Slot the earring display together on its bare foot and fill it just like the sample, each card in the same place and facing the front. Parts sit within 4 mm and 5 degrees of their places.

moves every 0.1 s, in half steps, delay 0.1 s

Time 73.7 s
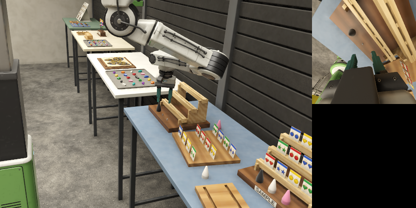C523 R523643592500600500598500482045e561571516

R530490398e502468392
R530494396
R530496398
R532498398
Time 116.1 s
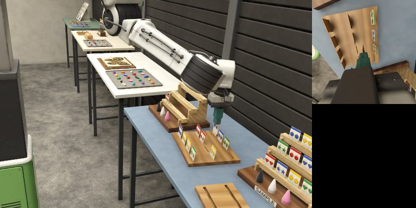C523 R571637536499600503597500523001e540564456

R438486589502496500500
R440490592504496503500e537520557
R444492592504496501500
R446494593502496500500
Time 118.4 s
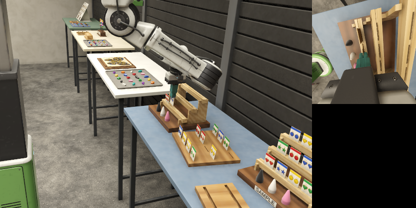C523 R533642611495599511594501534001e555583521

R498508498
R498510498
R500510498
R502508498498500500500
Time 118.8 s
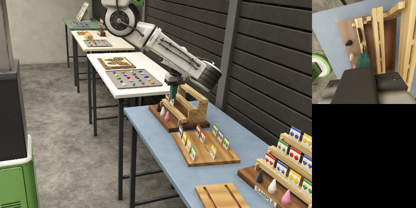C523 R533643611496599512594500535001e555584520

R502506498494500499500
R500508502491500496500
R497508504489500496500
R497508504491500496500
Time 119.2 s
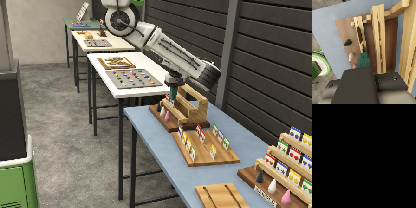C523 R533645611497600508594500535001e555584523

R497506505491500496500e502490527
R499506506493500496500
hold
R500500500498500500500
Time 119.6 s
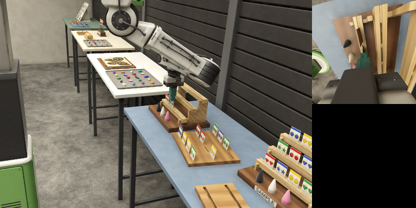C523 R533647612500600501594500535001e555582529

hold
hold
R500500500500500500513
hold
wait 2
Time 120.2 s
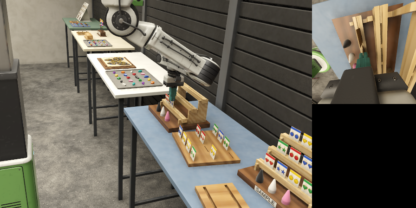C523 R533647612500600500594500534001e555582529

hold
hold
hold
hold
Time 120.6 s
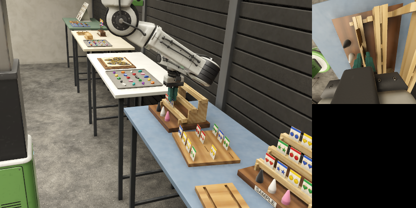C523 R533647612500600500594500534014e555582529

R498496500
R498486500
R501474496500500500510
R502466482500502500500
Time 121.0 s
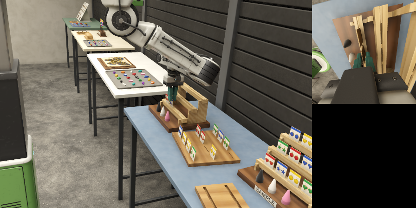C523 R533645612500600500594500534014e556581529

R504464460500504500500
R508472432500506500500
R511484410500506500500e507492407
R513494399500506500500e501492396
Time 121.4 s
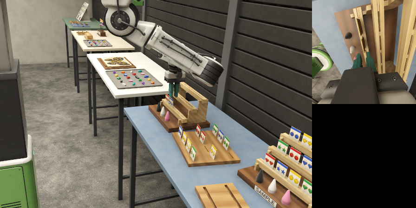C523 R534639604500600500595500532021e557580521

R514500395500506502500e492494390
R512506394500506502500e482496390
R512510394498506500500e476492391
R512512396498504500500e472486392
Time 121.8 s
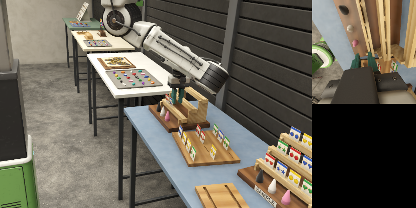C523 R537639581500600501596500528024e555579497

R512514396500504500500e463482394
R512518396500506500500e457478395
R511522398e452476400
R512524402498506502500
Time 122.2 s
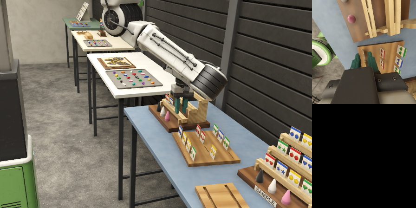C523 R540643556500600501597500523024e545574468

R511526408498506502500
R509528426500506500500
R507526446
R504522470
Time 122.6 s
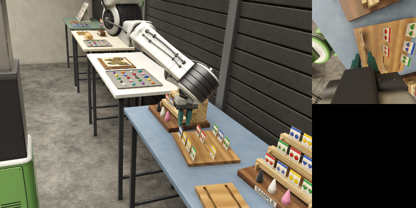C523 R542648540499600501598501520024e536571456

R501516488
hold
R500502500500502500500
hold
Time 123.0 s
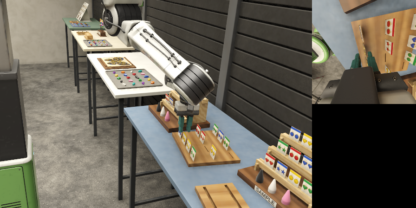C523 R542651536499600501598500519024e533571453

hold
hold
R502506502
R502514502
R500520500498500500500
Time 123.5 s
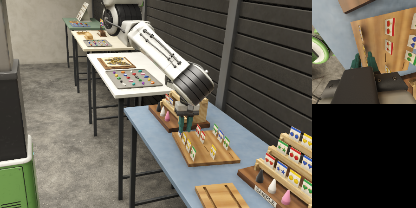C523 R542653536499600501598500518024e533572454

R498522500
R500520500
R500514500
hold
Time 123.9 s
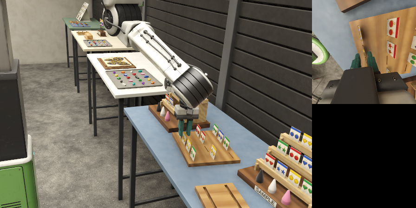C523 R542657536500600500598501518024e533574455

hold
R500500500500500500476
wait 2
R500498500
hold
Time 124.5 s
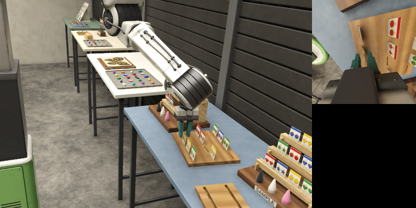C523 R542657536500600500598500519023e533574455

hold
hold
hold
R500498500
